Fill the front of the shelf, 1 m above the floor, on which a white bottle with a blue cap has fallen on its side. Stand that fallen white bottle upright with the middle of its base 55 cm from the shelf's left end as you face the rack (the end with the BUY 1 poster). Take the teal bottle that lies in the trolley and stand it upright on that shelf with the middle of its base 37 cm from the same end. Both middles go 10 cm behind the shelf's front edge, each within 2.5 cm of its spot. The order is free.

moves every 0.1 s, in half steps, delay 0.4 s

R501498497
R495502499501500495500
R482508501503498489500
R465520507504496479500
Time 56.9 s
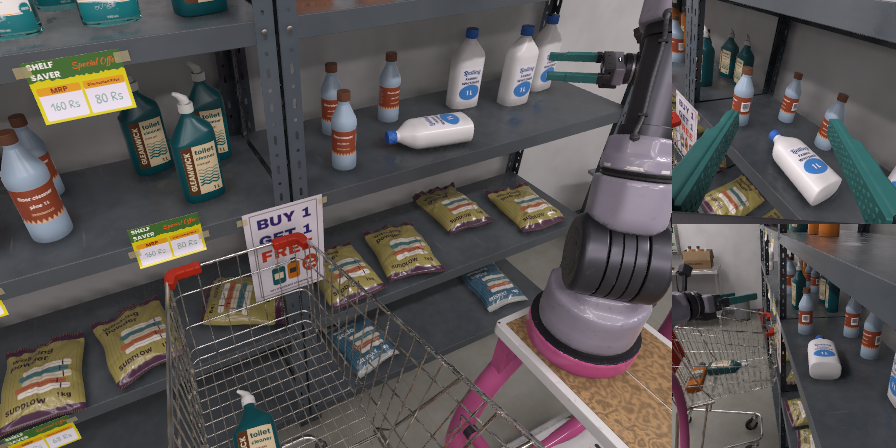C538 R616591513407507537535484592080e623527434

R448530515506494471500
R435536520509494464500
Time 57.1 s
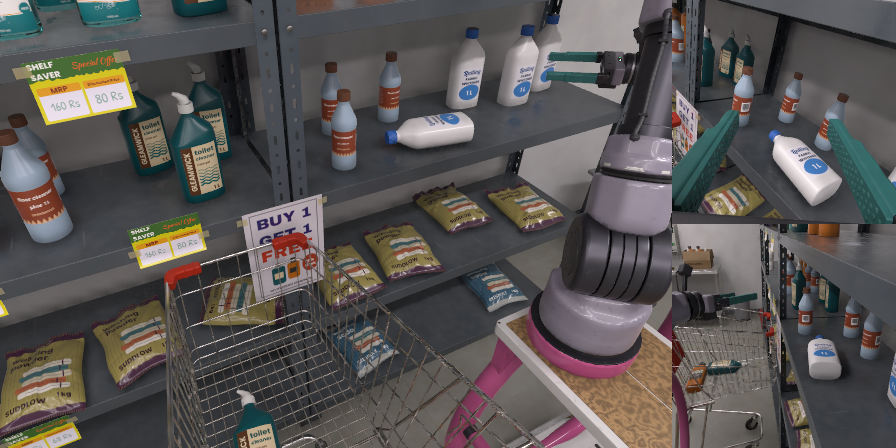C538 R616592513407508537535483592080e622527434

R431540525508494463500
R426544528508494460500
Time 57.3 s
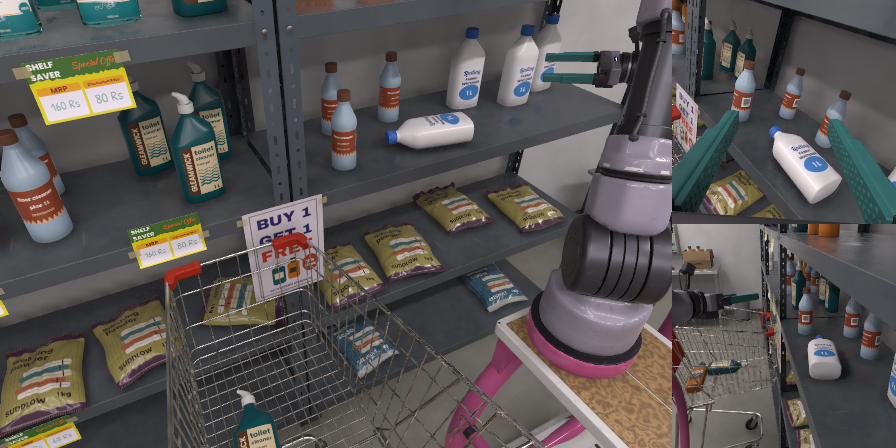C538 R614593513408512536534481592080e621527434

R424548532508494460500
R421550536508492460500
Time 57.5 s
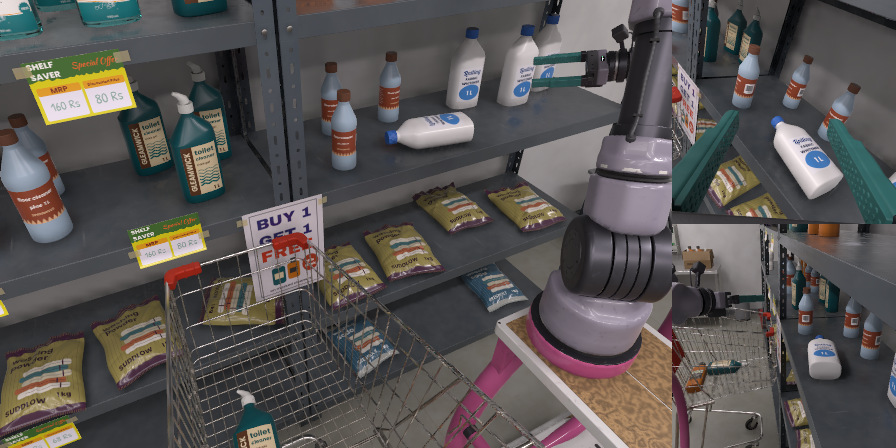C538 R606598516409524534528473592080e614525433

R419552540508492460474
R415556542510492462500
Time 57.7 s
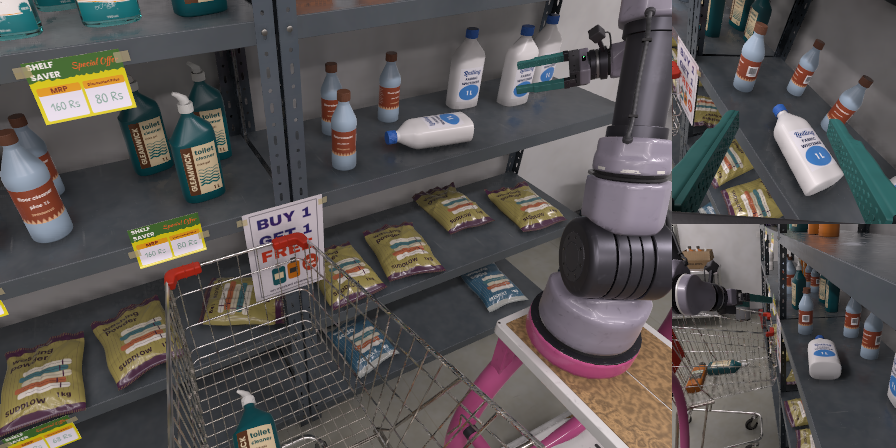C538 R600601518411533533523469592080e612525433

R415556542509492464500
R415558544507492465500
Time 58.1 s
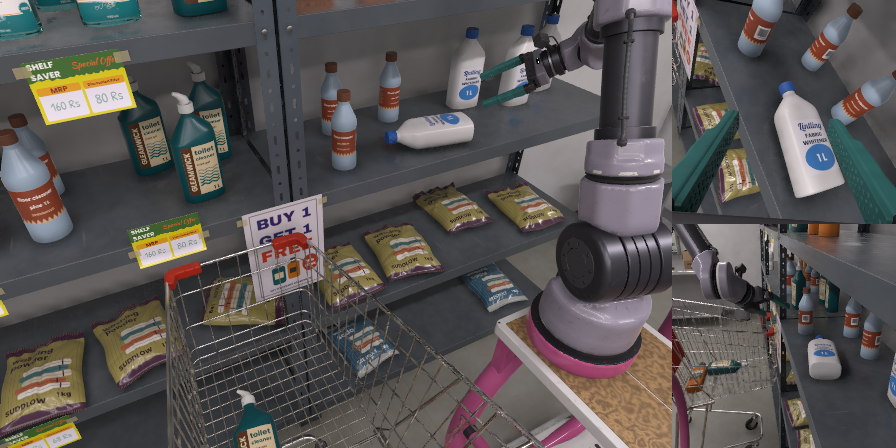C538 R583612527422554531507459591080e601524433

R419560544507492470500
R425560543506494475500
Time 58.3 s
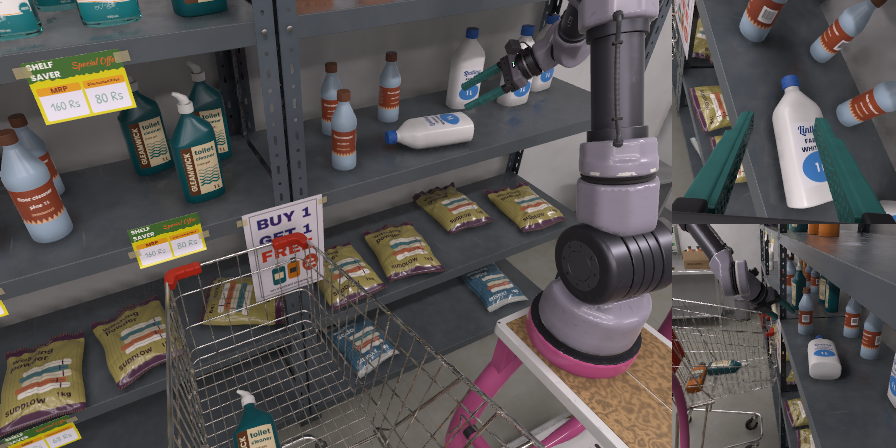C538 R574618531428563530499456590054e595526434

R429558538505494481500
R444548531503496486500
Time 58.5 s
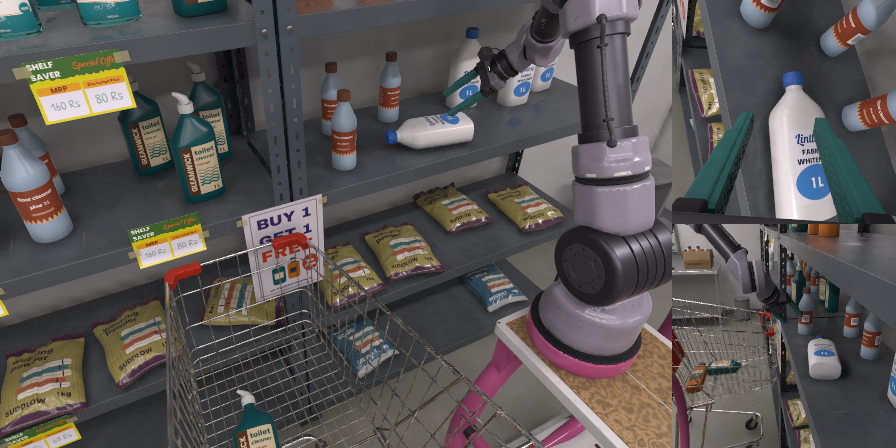C538 R563626537437572529488454588054e586529438

R462536523502498492500
R479522512
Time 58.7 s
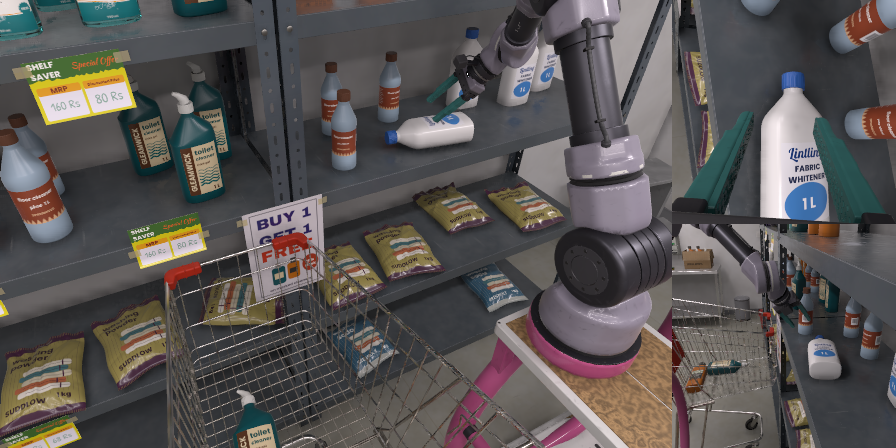C538 R557631541442576529483454587054e583530439

hold
hold
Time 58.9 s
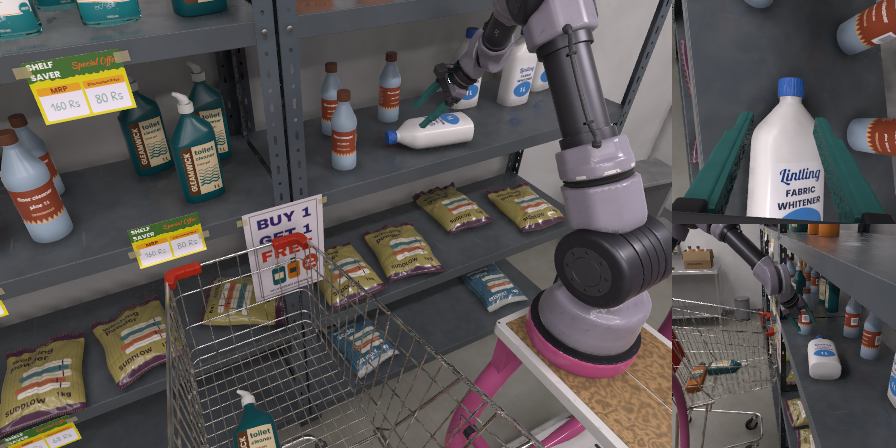C538 R548638546447580529478454586054e574536445

hold
hold
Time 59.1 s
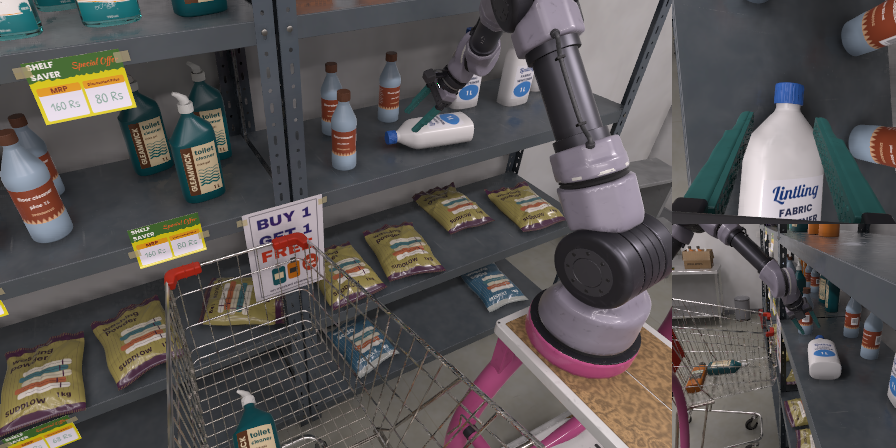C538 R546641547448581529477454586054e573538446

hold
hold
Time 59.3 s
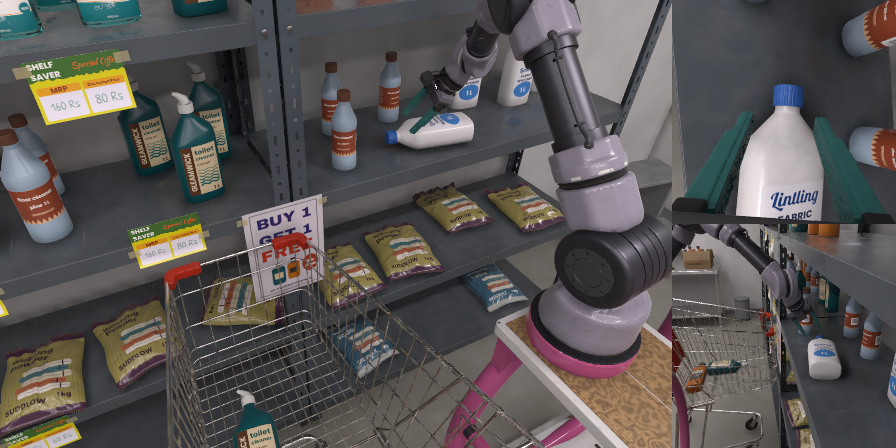C538 R545641547448580529477454586054e572538446

R504496500
hold
R503496498
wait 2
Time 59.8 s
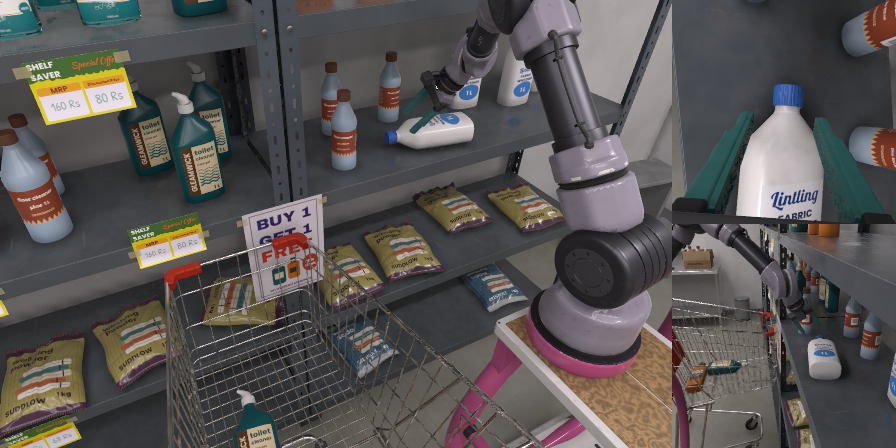C538 R546641547448580529477454586054e572538446

R491510505
R479526512
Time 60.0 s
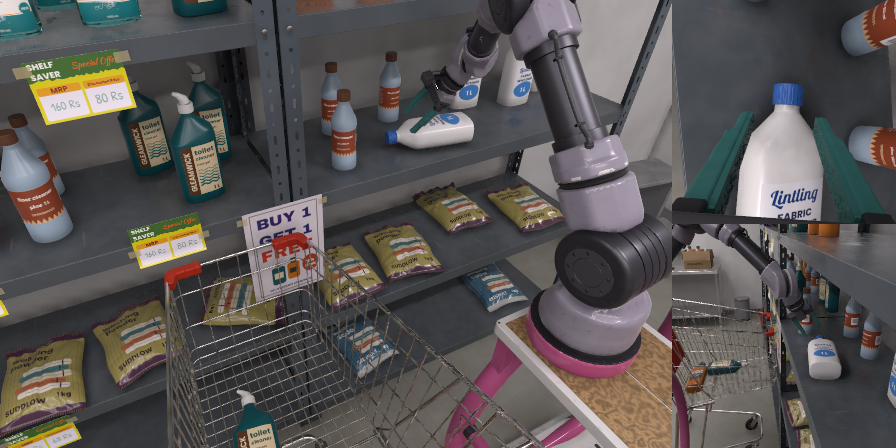C538 R546641548448580529477454586054e572538446

R466546518
R464554522501500497500
R461556521
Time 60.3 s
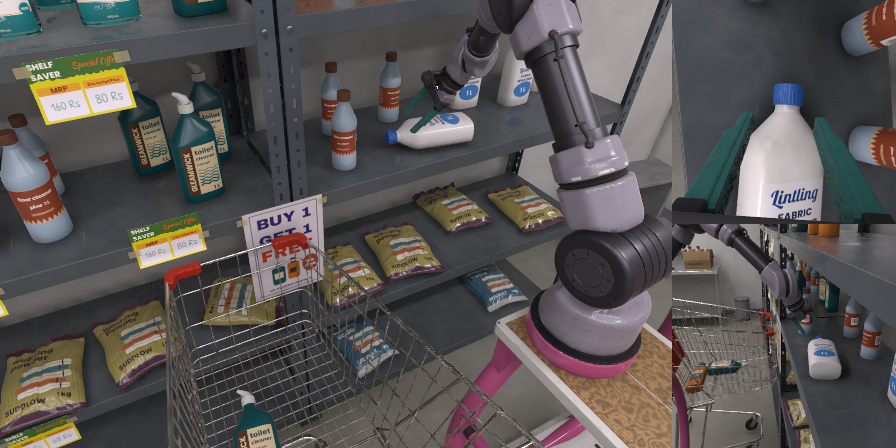C538 R546641547448580529477454586054e572538446

R466550518
R478538513
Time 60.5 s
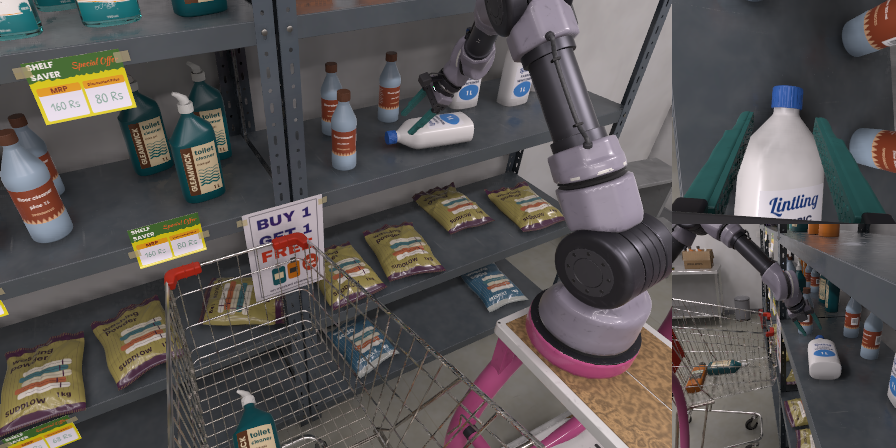C538 R544644549448580529477454586054e571540448

R486524508
R493510504
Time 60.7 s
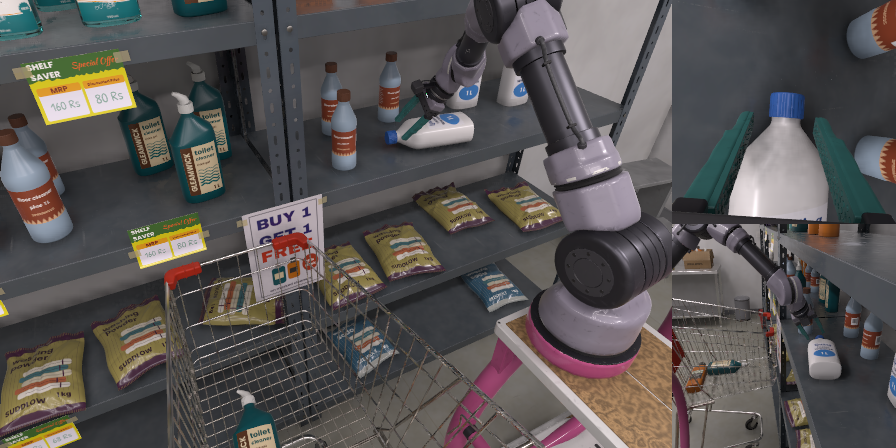C538 R540649551449581529477454586054e568544451

hold
hold
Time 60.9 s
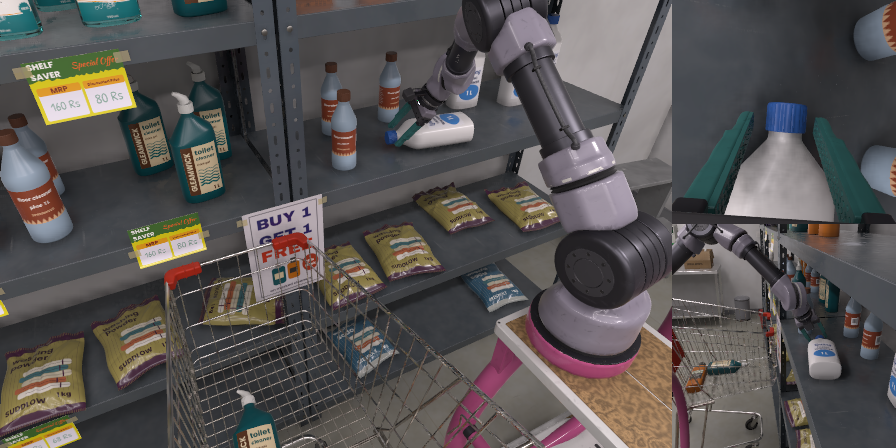C538 R536655553449581529476454586054e565548454

R502498499500500500460
R502498499500500500460
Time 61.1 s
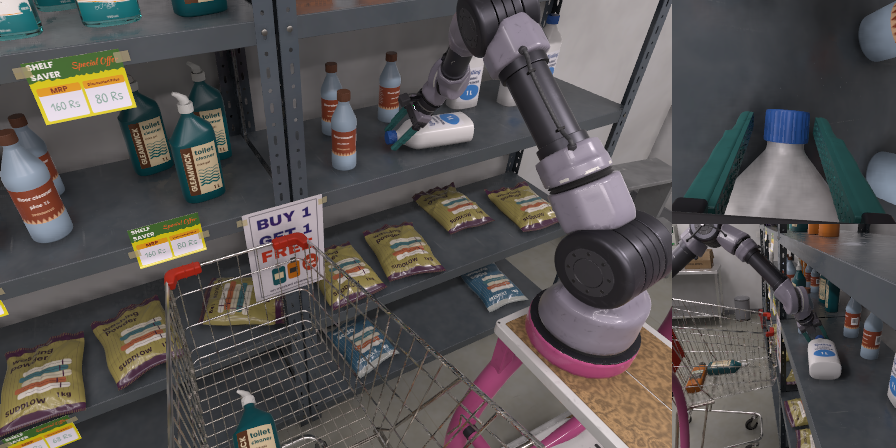C538 R534658554449581529476454586054e564550456

R502498499500500500460
R502498499501500502460
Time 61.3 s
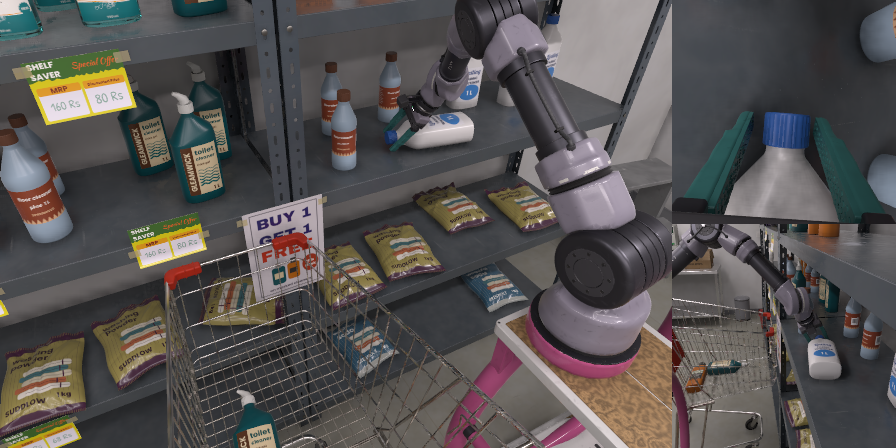C538 R534659555449581529476454586054e564551456

R503498498500500500490
R503500498500500500490
R502498499500500500490
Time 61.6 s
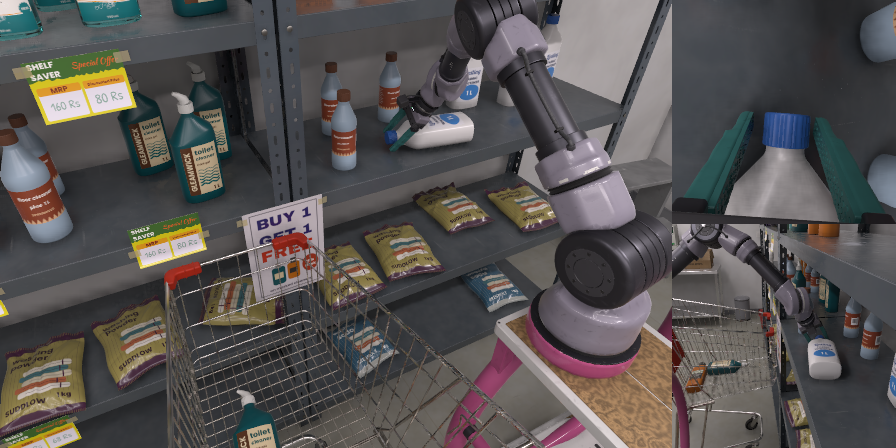C538 R533659555449581529476454586039e563551456

hold
hold
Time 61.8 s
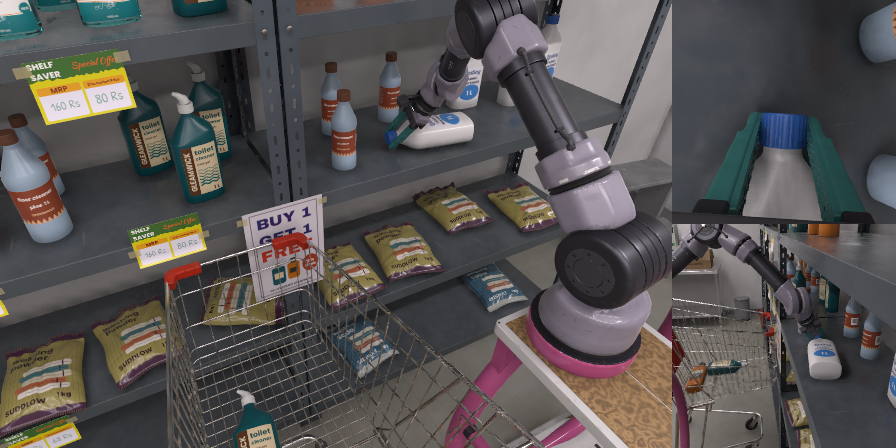C538 R533659555449581529476454585037e564551456

hold
hold
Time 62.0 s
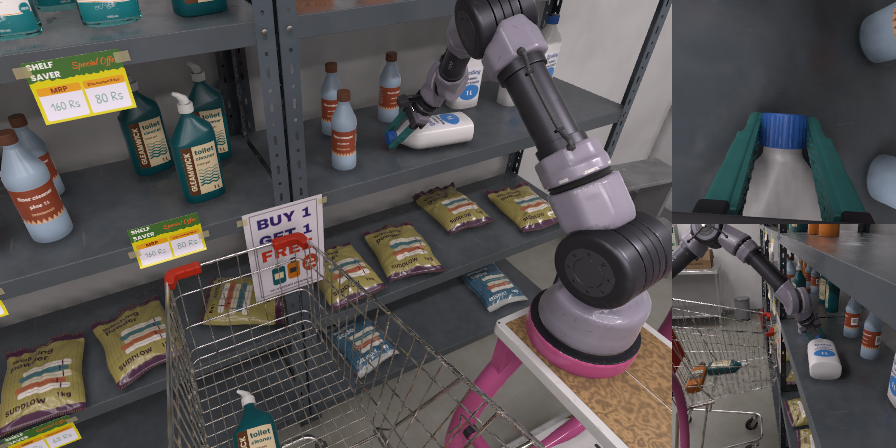C538 R533659555449581529476454585037e564551456

R504478500501504506500
R507452503502508515500
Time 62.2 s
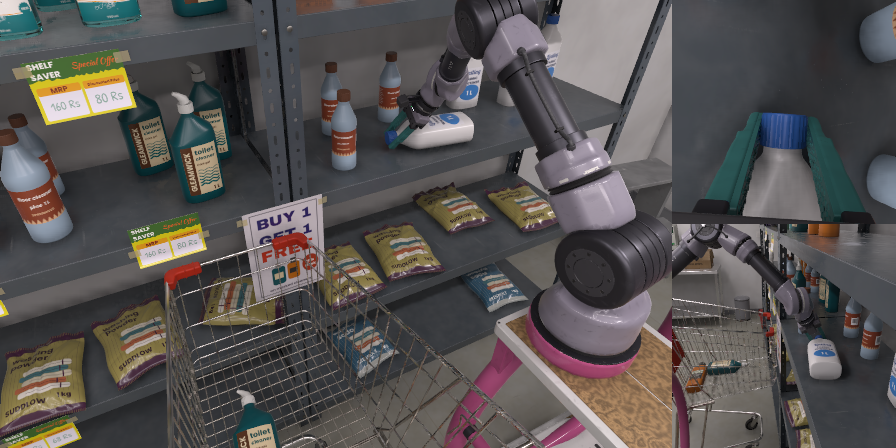C538 R533659555449581529476454586037e564551456

R511420507505514523500
R515400510506518529500
R520390506505520532500
R528394508505522532500
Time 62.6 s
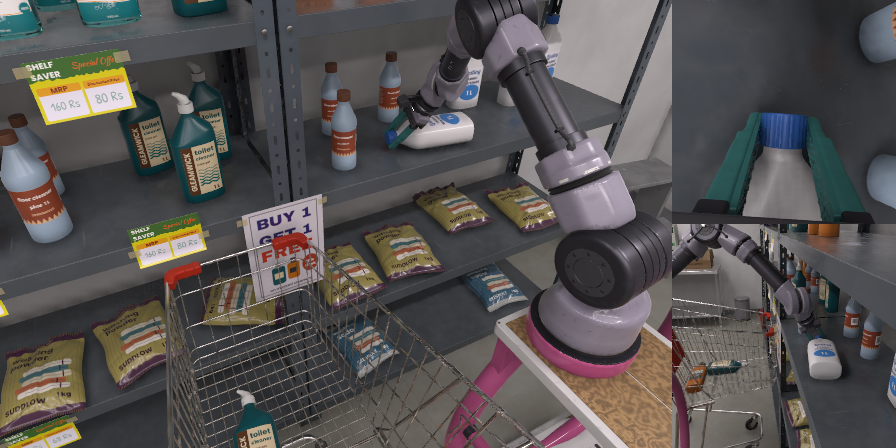C538 R533658555448580530477453585037e564550456

R536400509504522530500
R541406510505522532500
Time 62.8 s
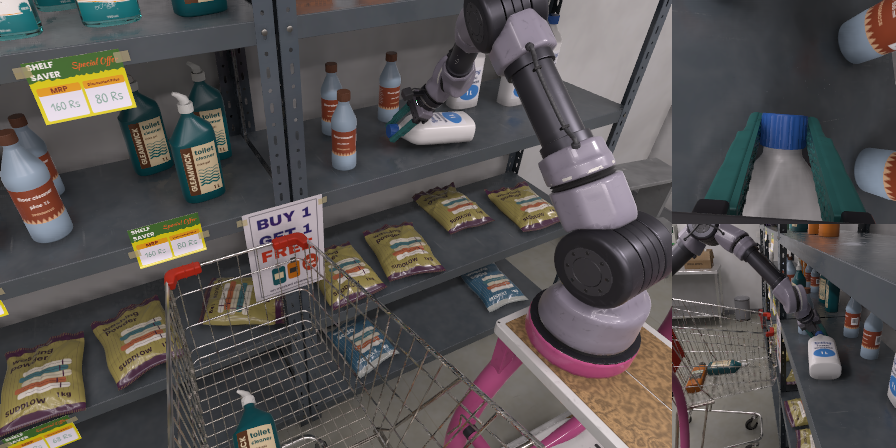C538 R535649556442574534487450586037e570545453

R548414511504520533500
R548424511502520534500
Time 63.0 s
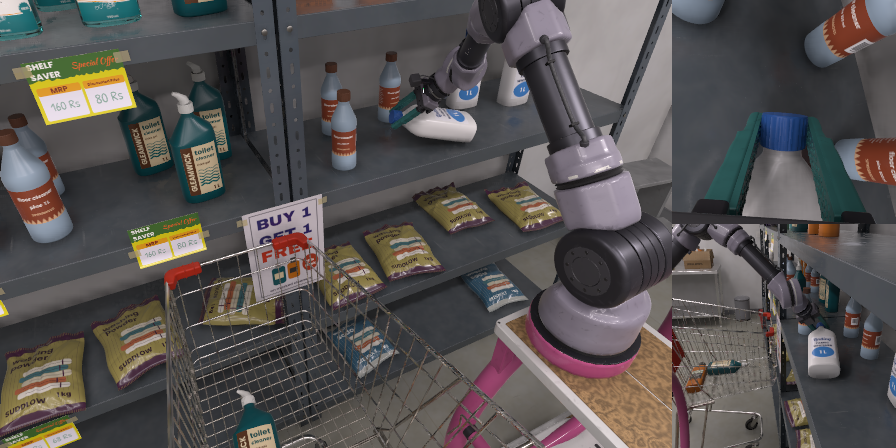C538 R536640557437568538496449586037e572542452

R549436512499520533500
R549444512499518533500
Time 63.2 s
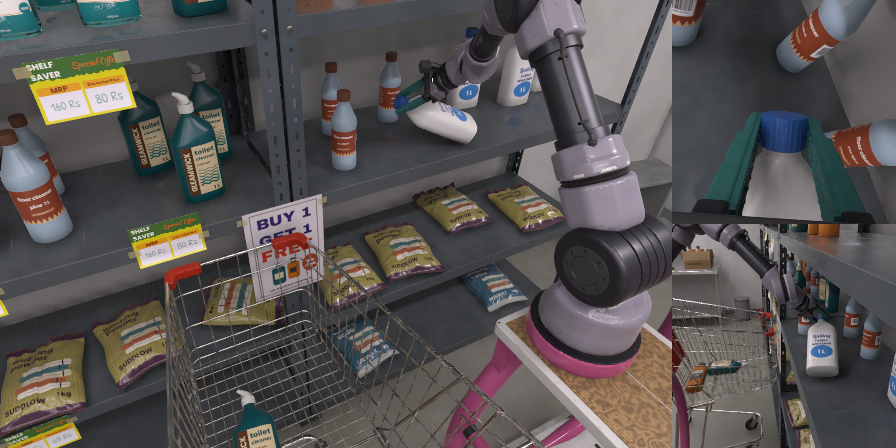C538 R539631558433560544509448585037e576538449

R550456514497518534500
R551460516498518536500
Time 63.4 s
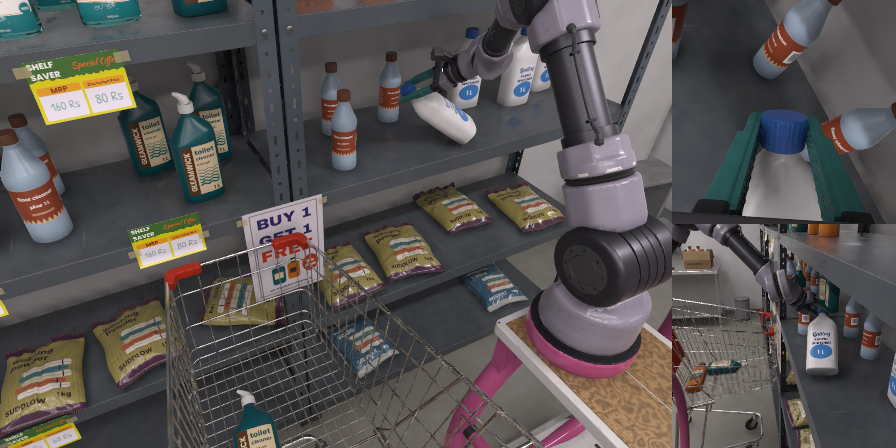C538 R544622559430552550521449583037e581535446

R549464515498518536500
R550466517497516534500
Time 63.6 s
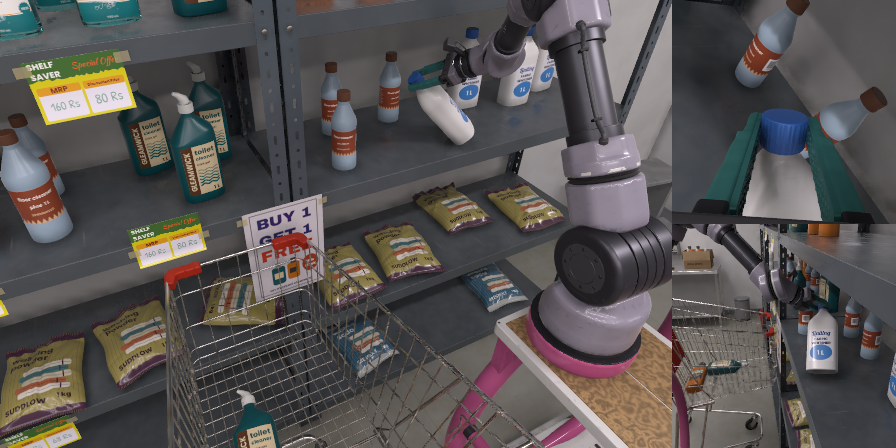C538 R549615560428543554533453582037e584534445

R550466517496518535500
R554468516496518535500
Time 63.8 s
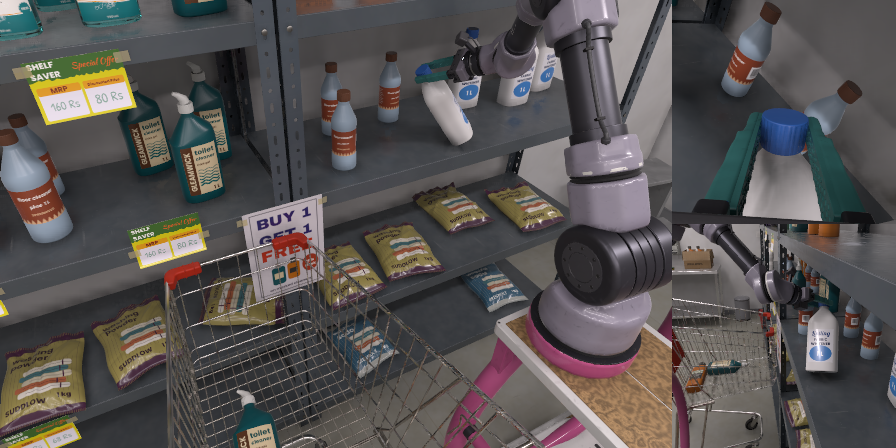C538 R554611562427535558544459580037e587534445

R551470516497520534500
R555472518498522532500
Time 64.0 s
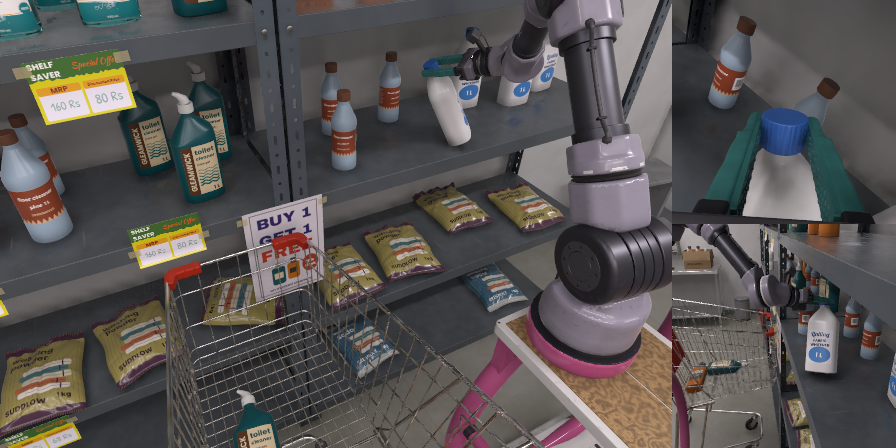C538 R558608563427526563554466577037e589534446

R554478516497524525500
R554484516497526523500
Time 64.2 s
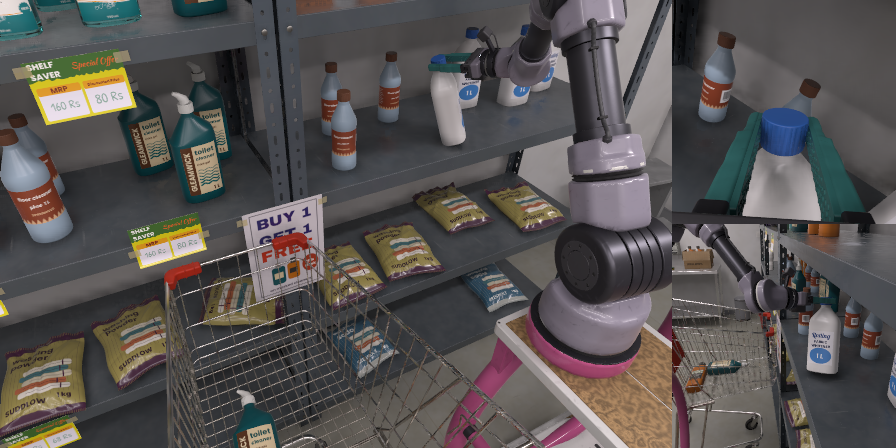C538 R563605565428518567562475574037e591534448

R542494515499524517500e504500502
R530500510501520509500
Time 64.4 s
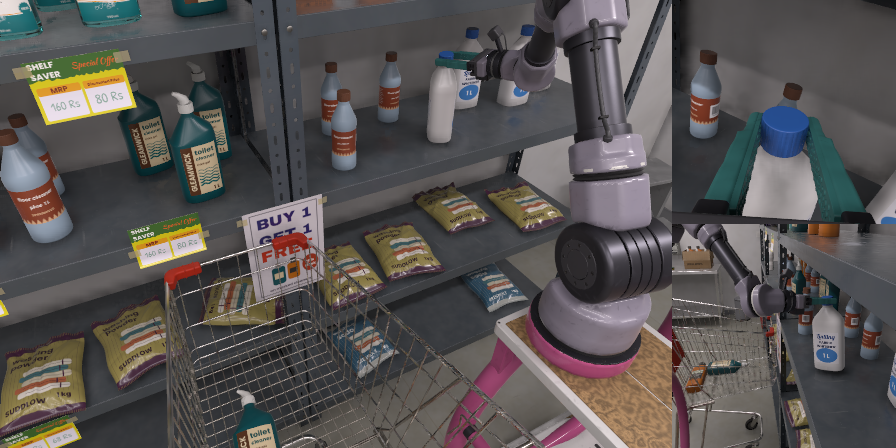C538 R568603567430510571570485570037e593535449

R516500504
R507494500501504502500
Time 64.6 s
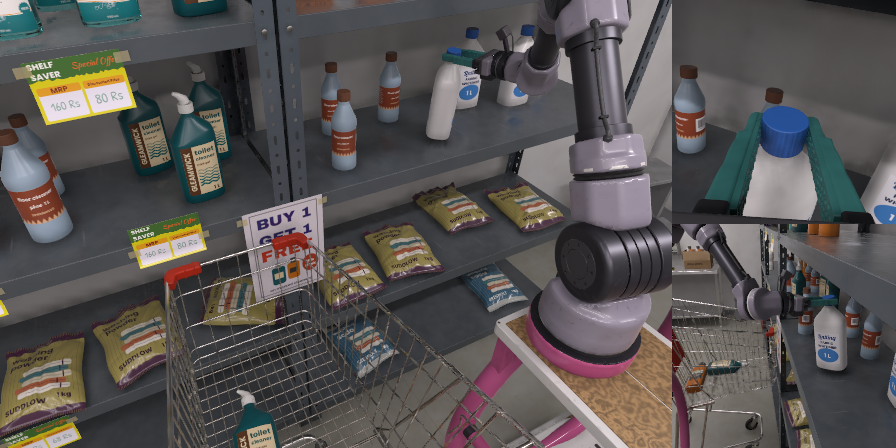C538 R574601569436506577576493564037e593535449

hold
hold
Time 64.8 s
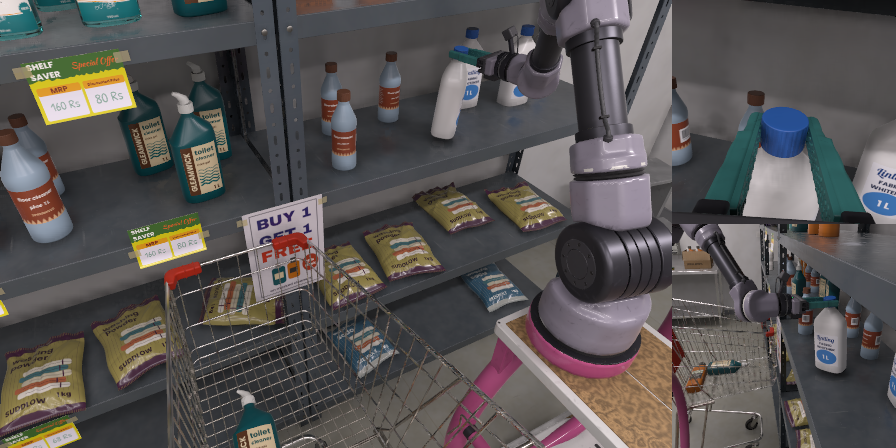C538 R578601571443503582582498557037e594535449

hold
hold
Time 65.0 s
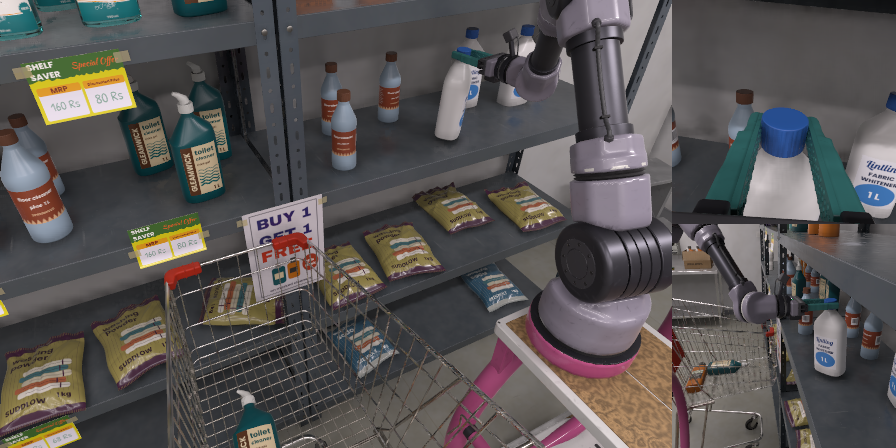C538 R580602571446502584584499554036e594535448

R501492497
R501492497504500502500
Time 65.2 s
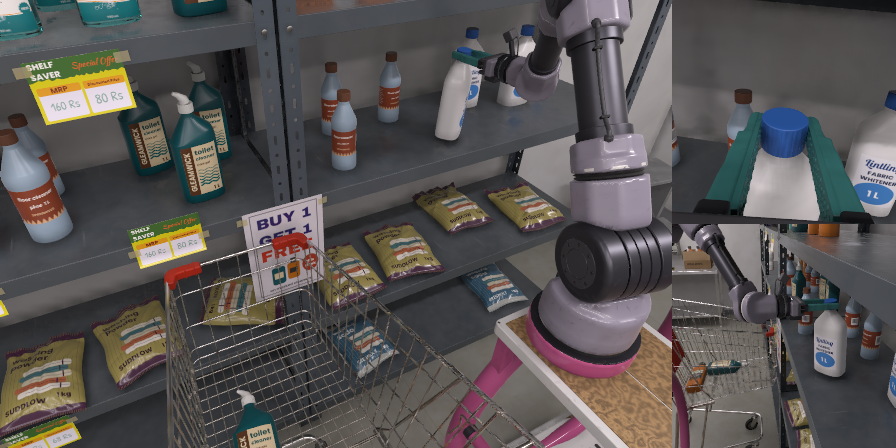C538 R580602571447503585585500553036e594535448

hold
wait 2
R500500500496500498500
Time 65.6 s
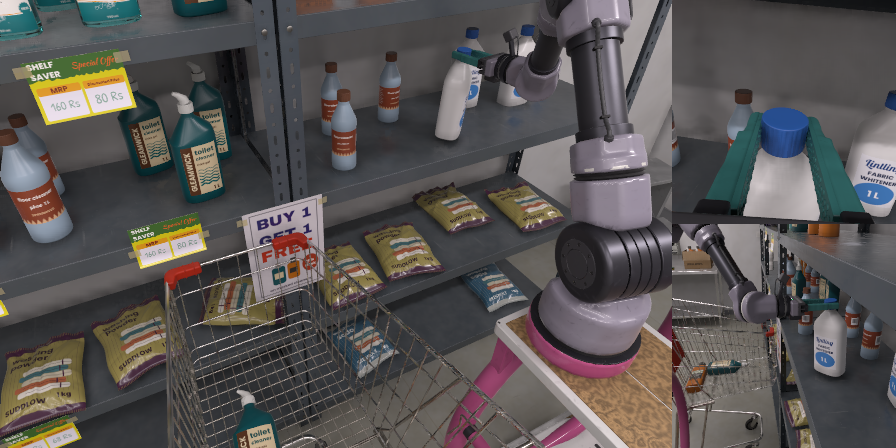C538 R580601571447502585585499553036e594535448

R500506500492500495500
R502512499492500495500
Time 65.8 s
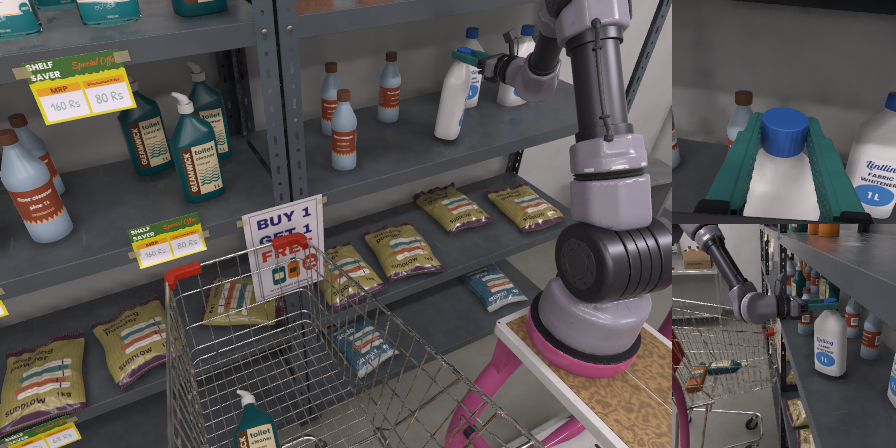C538 R580601571447502585585500553036e594535449

R502512499496500498500
R502508499499500498500
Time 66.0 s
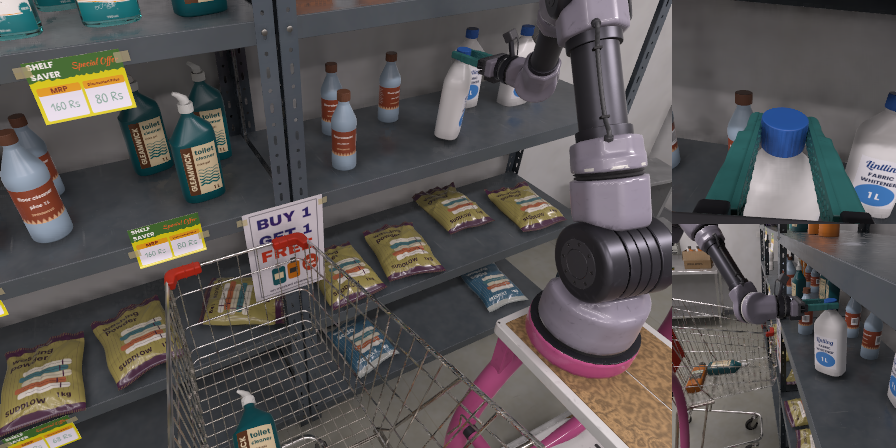C538 R580602571447502585585500553036e594535449

hold
hold
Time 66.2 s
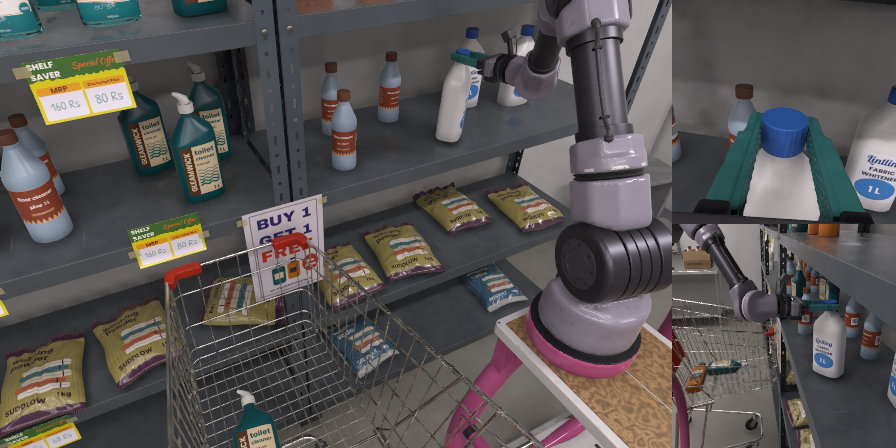C538 R580603572447506585585500553036e593534448

R502500499499500498525
hold
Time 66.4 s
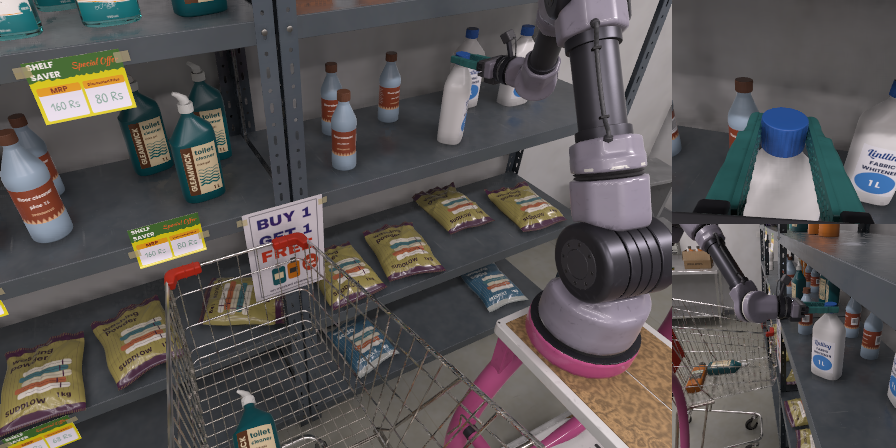C538 R580605572447508584585499553036e593535448

hold
hold
hold
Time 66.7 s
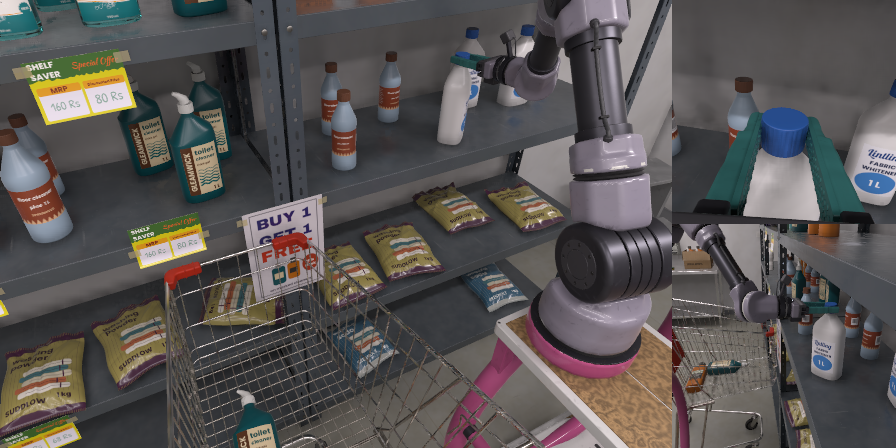C538 R580605572447508584585499553036e593535448

hold
hold
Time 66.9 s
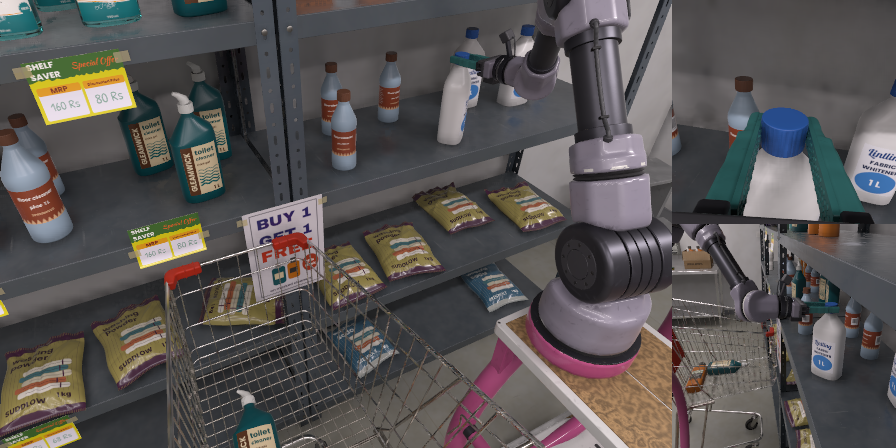C538 R580605572447509584585499553036e593535448

hold
hold
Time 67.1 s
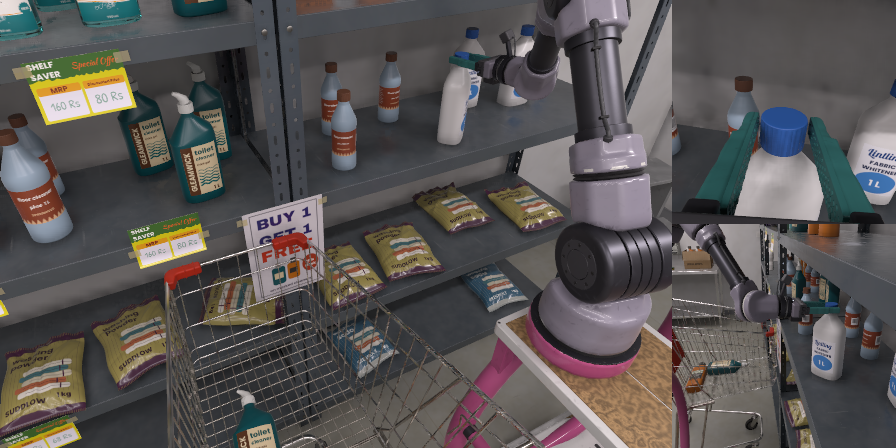C538 R580605572447509584585499553059e593535449

R517498474
R531498446
R532498418497498499500
R515502405492496498500
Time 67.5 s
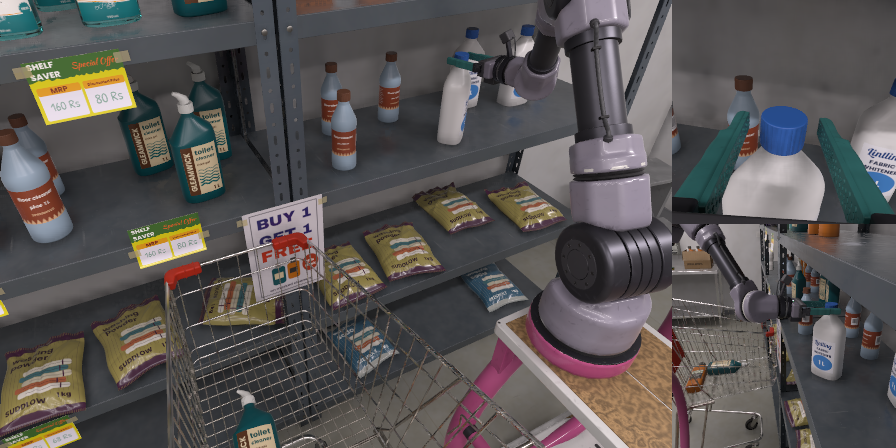C538 R580605572447509584585499553061e593535449

R477508404484494496500
R439516411476490496500
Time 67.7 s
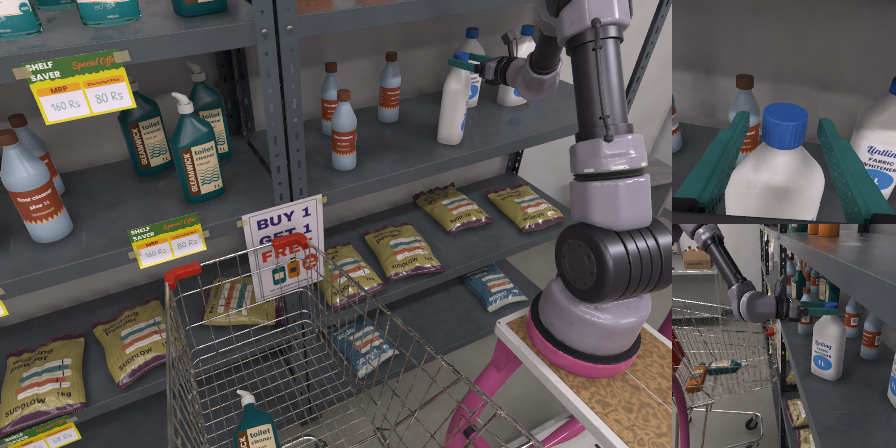C538 R583605567447509584585499553061e594533446

R415524418474488495500
R413530422473488493500
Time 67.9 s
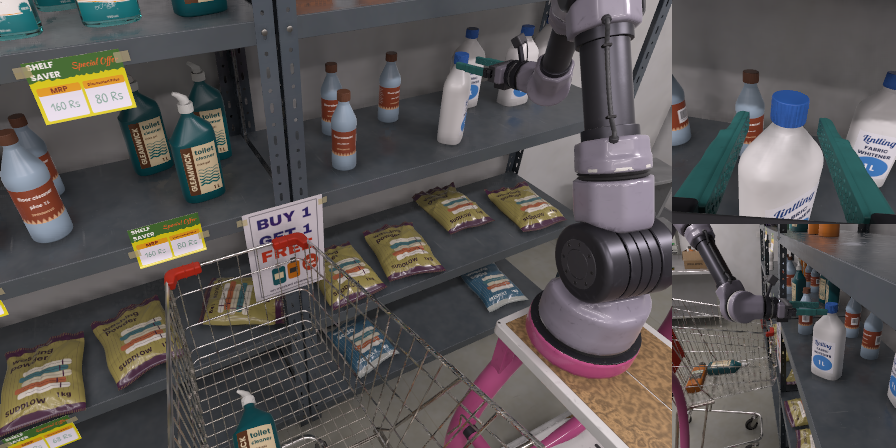C538 R584606557446511584584500554061e596529440

R411536425473490493500e492480449
R410538428473490493500
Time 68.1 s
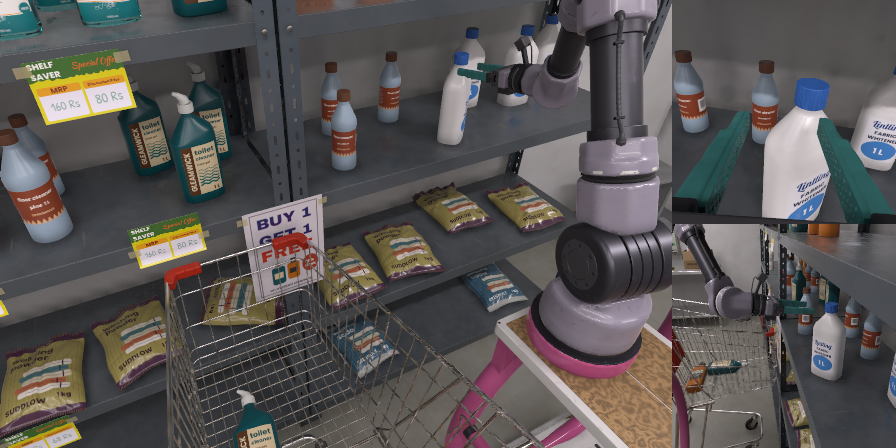C538 R581607550445516582583502556061e596527436

R410542433474490492500
R409544431474490492500
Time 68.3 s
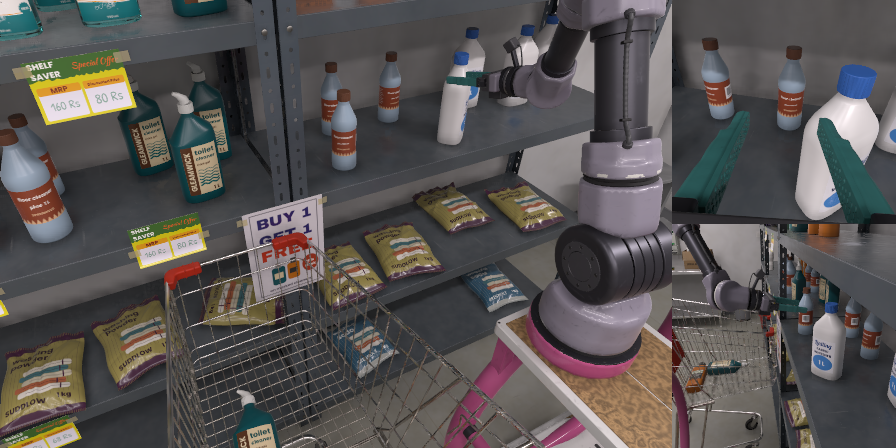C538 R572610542442525578581506559061e594523430

R412544432475490494500
R412546432474492495500
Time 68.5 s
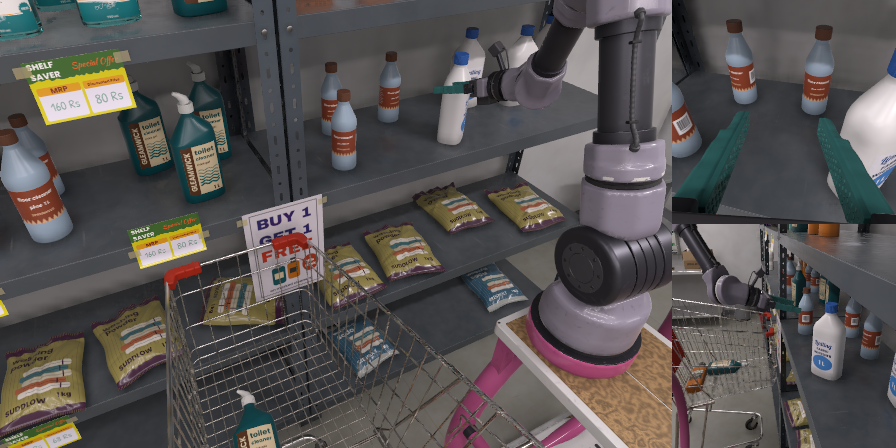C538 R563614535440534573579509560061e593521424

R412546432475492494500
R414546431477492493500
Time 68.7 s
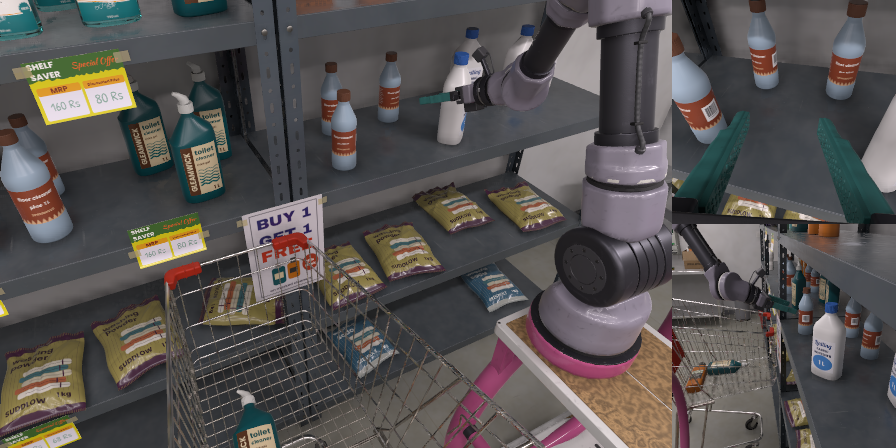C538 R553618528439542567577513562061e592520421

R415546430477494493500
R415546430477494493500e475504501
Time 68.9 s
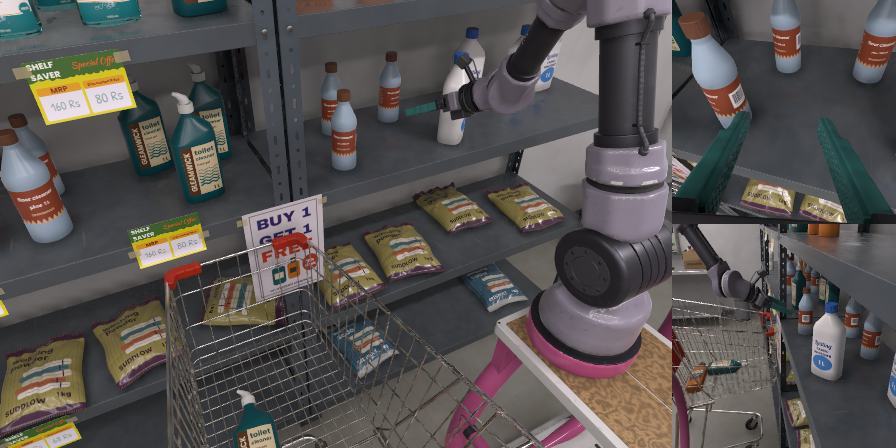C538 R544623521438549561576517563061e590519418

R416546427477494493500e474506504
R420546429480496494500e469510507
